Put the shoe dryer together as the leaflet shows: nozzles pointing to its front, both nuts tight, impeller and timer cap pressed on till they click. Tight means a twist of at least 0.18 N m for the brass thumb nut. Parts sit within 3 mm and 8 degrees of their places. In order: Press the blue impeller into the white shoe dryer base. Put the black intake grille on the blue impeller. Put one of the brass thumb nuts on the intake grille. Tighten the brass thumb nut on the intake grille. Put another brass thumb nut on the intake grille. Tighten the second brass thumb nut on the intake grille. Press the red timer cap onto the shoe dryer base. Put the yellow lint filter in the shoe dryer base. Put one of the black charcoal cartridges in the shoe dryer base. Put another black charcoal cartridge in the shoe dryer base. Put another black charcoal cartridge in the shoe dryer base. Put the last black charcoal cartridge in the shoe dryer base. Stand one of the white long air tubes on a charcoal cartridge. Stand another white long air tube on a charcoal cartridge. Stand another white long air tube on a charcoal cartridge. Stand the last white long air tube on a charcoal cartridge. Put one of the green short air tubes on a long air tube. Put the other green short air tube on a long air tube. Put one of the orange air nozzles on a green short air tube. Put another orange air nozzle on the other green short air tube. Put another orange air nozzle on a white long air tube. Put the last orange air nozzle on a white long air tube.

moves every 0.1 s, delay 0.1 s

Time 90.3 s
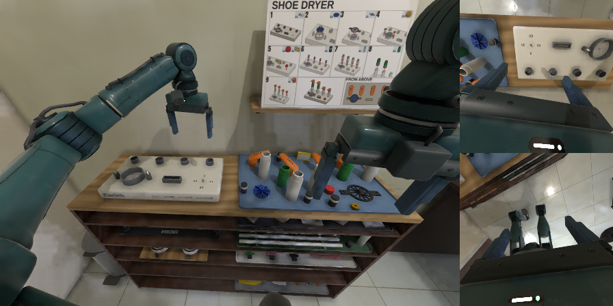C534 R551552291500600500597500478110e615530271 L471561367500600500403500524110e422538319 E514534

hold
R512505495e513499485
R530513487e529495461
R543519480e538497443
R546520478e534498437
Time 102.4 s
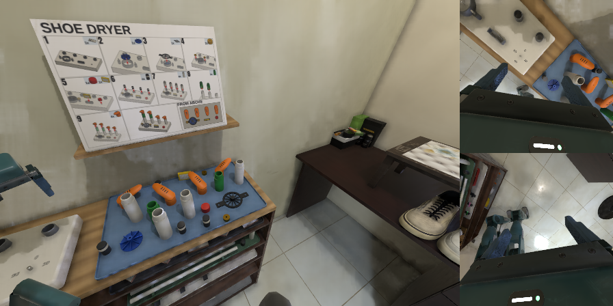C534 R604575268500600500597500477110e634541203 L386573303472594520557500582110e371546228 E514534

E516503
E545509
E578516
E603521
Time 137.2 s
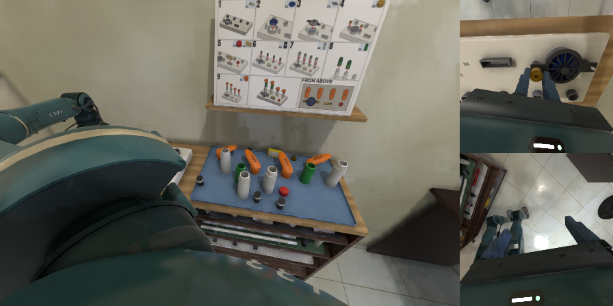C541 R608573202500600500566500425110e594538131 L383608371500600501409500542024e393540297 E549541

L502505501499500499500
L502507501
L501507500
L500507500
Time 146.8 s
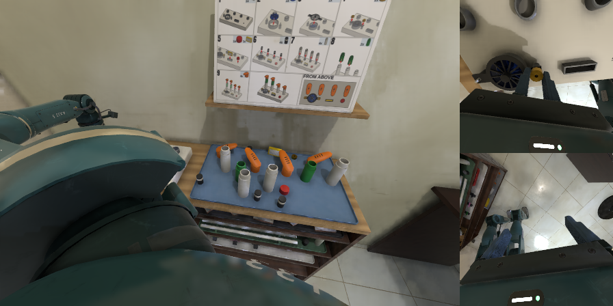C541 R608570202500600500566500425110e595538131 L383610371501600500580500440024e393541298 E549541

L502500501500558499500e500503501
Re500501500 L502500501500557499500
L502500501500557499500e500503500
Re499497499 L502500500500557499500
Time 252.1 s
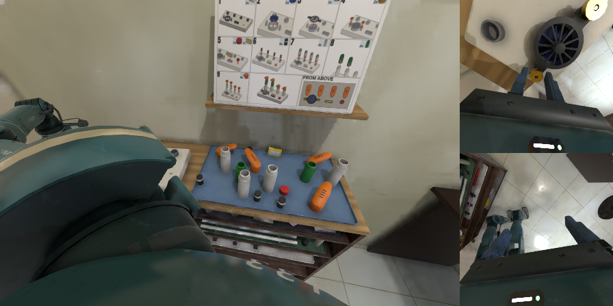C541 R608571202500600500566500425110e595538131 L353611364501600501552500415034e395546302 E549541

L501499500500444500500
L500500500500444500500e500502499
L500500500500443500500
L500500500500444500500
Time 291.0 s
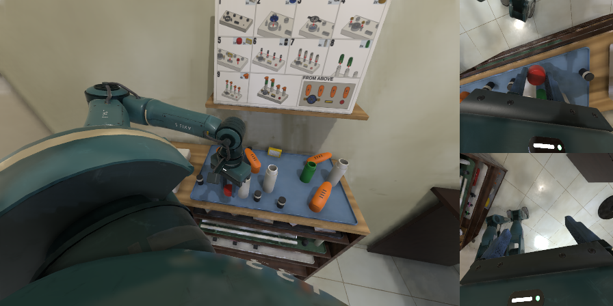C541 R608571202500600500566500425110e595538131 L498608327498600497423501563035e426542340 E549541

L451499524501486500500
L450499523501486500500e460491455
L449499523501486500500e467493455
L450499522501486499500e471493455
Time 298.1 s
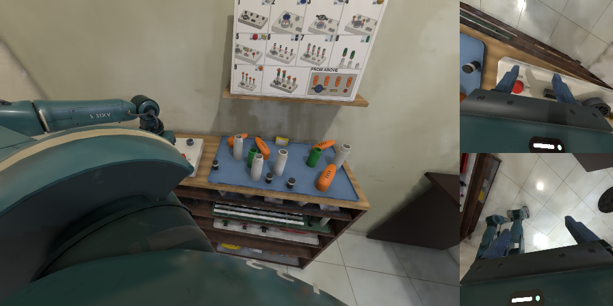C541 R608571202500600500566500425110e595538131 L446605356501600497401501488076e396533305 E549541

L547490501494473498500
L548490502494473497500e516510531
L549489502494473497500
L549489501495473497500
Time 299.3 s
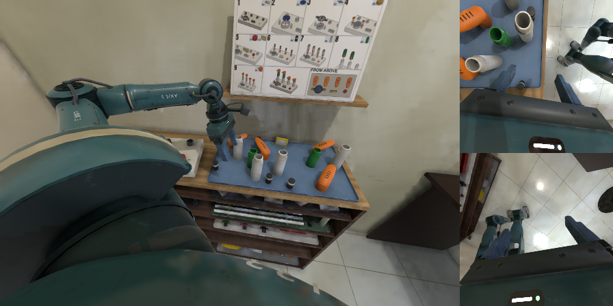C541 R608571202500600500566500425110e595538131 L508593358530595492474500404080e422540338 E549541

L549492505500473494500
L549493505500472493500
L548494505501472493500
L545495506502473492500
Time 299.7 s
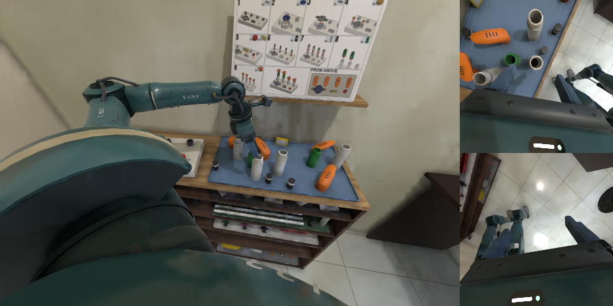C541 R608571202500600500566500425110e595538131 L526590360538592503508500400080e431541344 E549541

L543496507502473492500
L539497508503473492500
L537499509505473491500e532503510
L534502511507474491500e534503508
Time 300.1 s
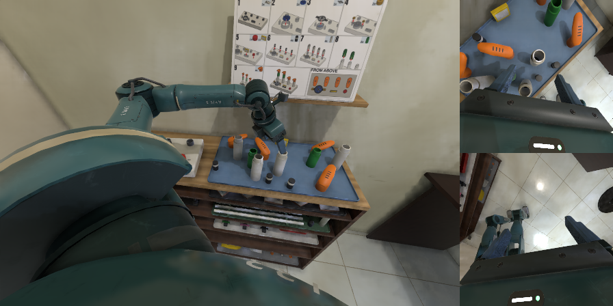C541 R608571202500600500566500425110e595538131 L546588363543587524550499413080e448543350 E549541

L532504512508475490500e534504507
Re500501500 L531509513509475490500e539510505
L530513515511476491500e543516502
L532517518512476491500e549517499
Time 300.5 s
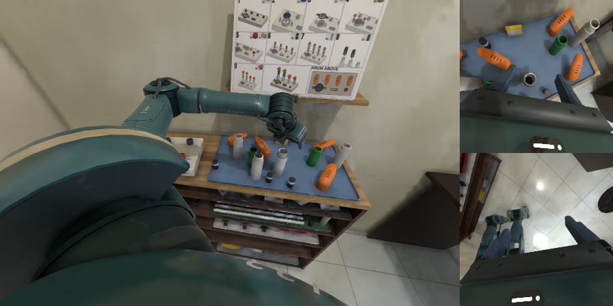C541 R608570202500600500566500425110e595538131 L558589368542578546574499433080e460544353 E549541

L531523522511477493500
L527527528509480495500
L520530533506484497500
L511529538502489499500
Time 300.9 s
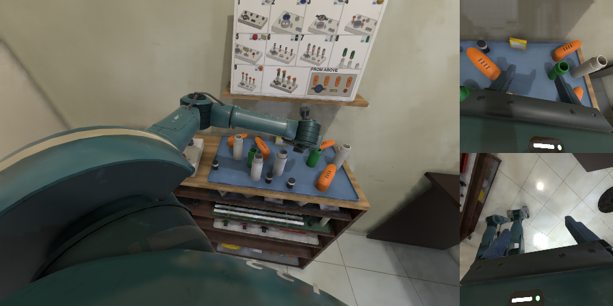C541 R608571202500600500566500425110e595538131 L572600378529565570593499463080e484555350 E549541

L503526539497494501500
L497524541494499502500
L493522540492502503500
L488521541491503503500
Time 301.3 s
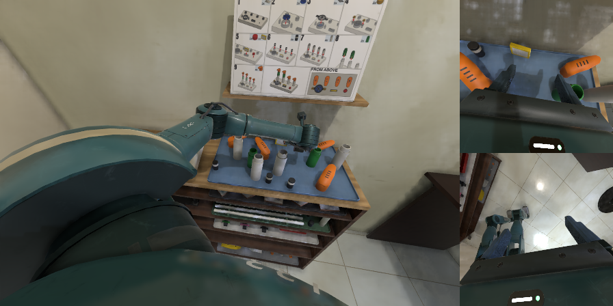C541 R608571202500600500566500425110e595538131 L574609392523567570595498470080e488557348 E549541

L485518538491504503500
L483513532492504503500
L486508521494504502500
L492504511
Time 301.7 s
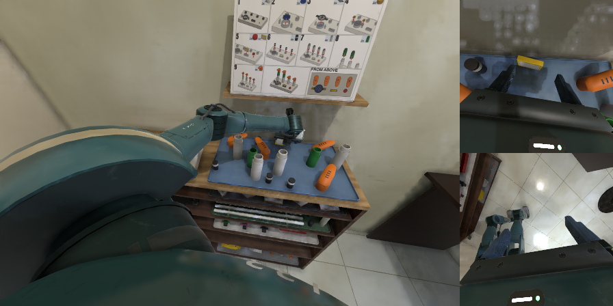C541 R608571202500600500566500425110e595538131 L568617409523577559594499465080e487558348 E549541

hold
hold
hold
L499500500
L499501501
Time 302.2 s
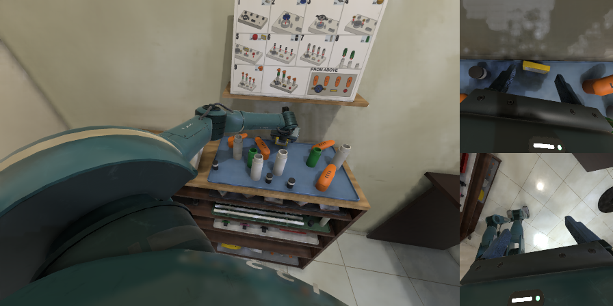C541 R608571202500600500566500425110e595538131 L567618411524578558593499463080e487558348 E549541

L501505505
L503510510499501500500
L504512511
L504511510
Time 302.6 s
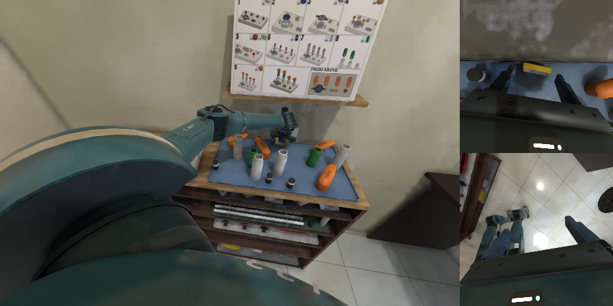C541 R608571202500600500566500425110e595538131 L568620413524578558593498463080e489559347 E549541

L504509507
L502506506
hold
hold
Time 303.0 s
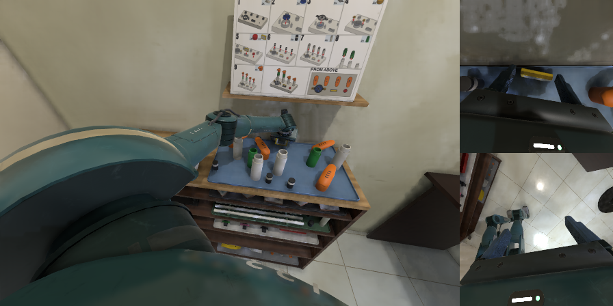C541 R608571202500600500566500425110e595538131 L569624416524578557593498463080e495561345 E549541

L500500500
L500500500500500501473
hold
hold
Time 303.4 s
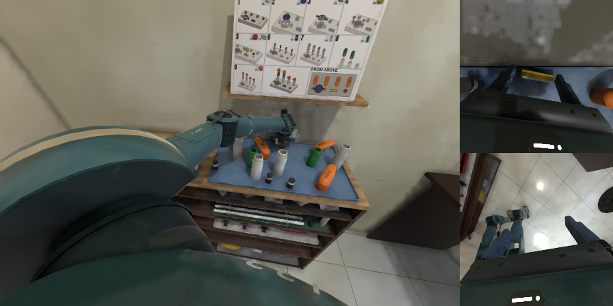C541 R608571202500600500566500425110e595538131 L569624416524579557593499463073e495561345 E549541

hold
hold
hold
hold
L500500500500500500490
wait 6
L501501500
hold
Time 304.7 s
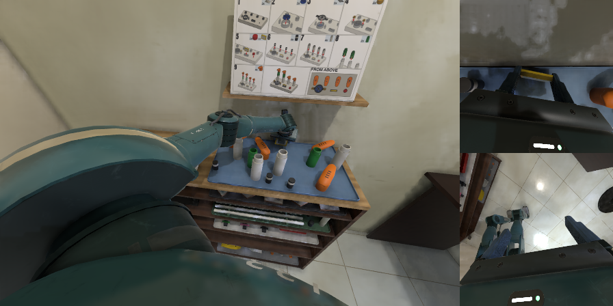C541 R608571202500600500566500425110e595538131 L569624416524579557593499463059e495561345 E549541

L501501500
hold
hold
L499495499501500499500
L496489498503501498500
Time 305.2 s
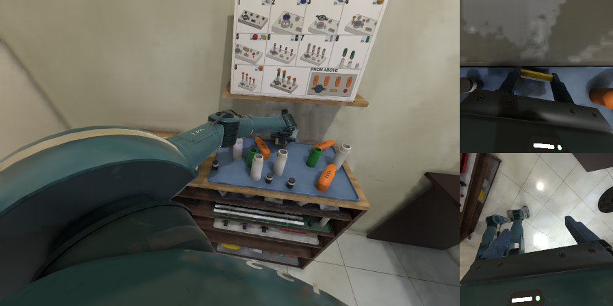C541 R608571202500600500566500425110e595538131 L569624416524579557593499463059e496561345 E549541

L491487499507502497500
L487488497511503496500
L483487490512504495500
L481484483511503494500e456493509
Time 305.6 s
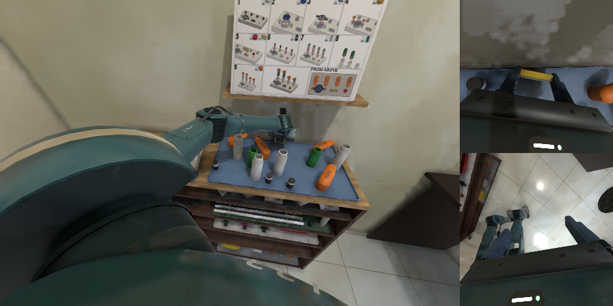C541 R608571202500600500566500425110e595538131 L566619415528572564592499460059e485560348 E549541

L479480472509501495500
L478478464507499497500
L480479464504498498500
L482481467502497499500
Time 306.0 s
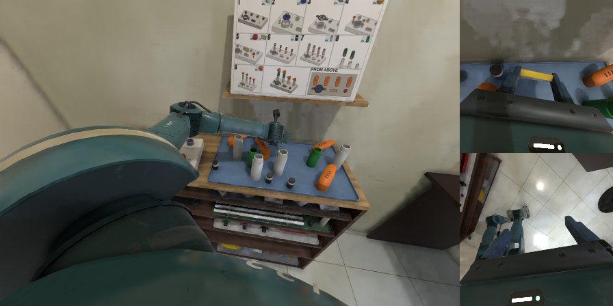C541 R608571202500600500566500425110e595538131 L557611404534560572591498458059e467557351 E549541

L482482468501497500500
L480482469500497501500
L474479469499496501500
L467476469498495501500e476487498
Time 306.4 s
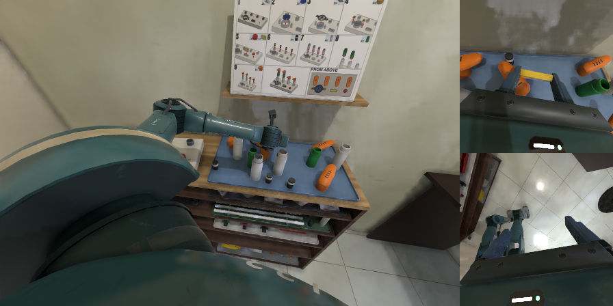C541 R608571202500600500566500425110e595538131 L548602389532558575592498462059e455554351 E549541

L460476474496494501500e470484496
L454478482495494502500e463482493
L449483490495494503500
L444490494495495503500
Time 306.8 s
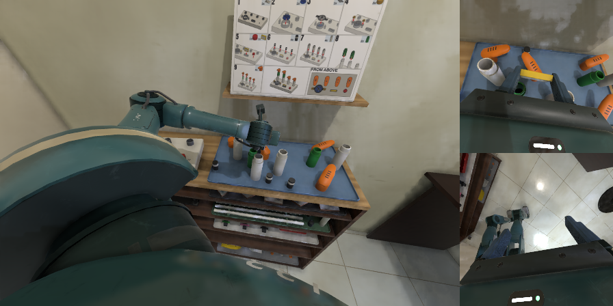C541 R608571202500600500566500425110e595538131 L531592379525562574595498469059e440547348 E549541

L443498496495495502500
L442503496496495501500
L444506497497496501500
L443507498497496501500
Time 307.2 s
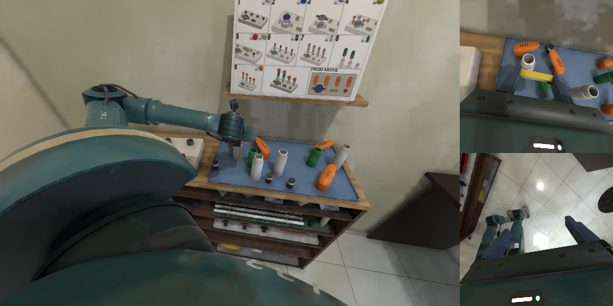C541 R608571202500600500566500425110e595538131 L510591377520566572597498475059e425542340 E549541

L444507499497496501500
L443507500496496501500
L443506500496496501500e468482456
L444506500496496501500e472484455
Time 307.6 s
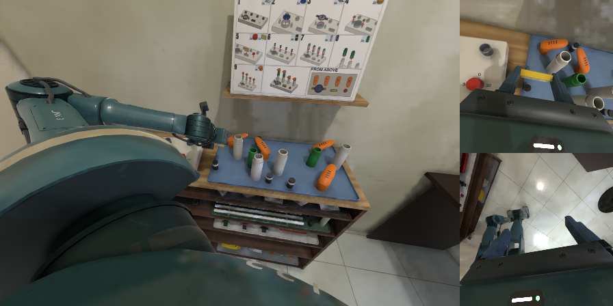C541 R608571202500600500566500425110e595538131 L483595377514571569598498481059e404532319 E549541

L444506500497496501500
L443507501497496501500
L444507500497496501500
L443507500497496501500
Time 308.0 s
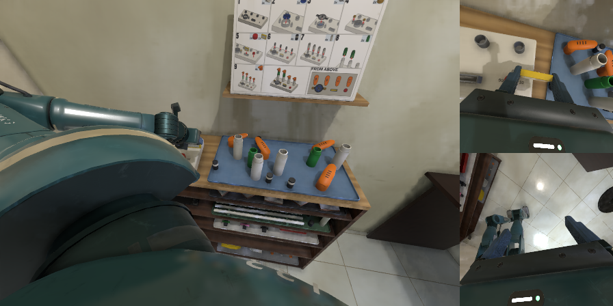C541 R608570202500600500566500425110e595538131 L460597377510574567599499487059e396524301 E549541

L443507500497496501500
L445508501497497500500
L447510501497497500500
L450512501
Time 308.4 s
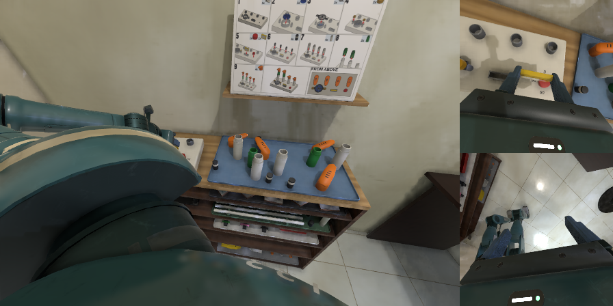C541 R608570202500600500566500425110e595538131 L439600377507576564600499491059e395518292 E549541

L461513500499499501500
L475512500499499501500
L488508500
hold
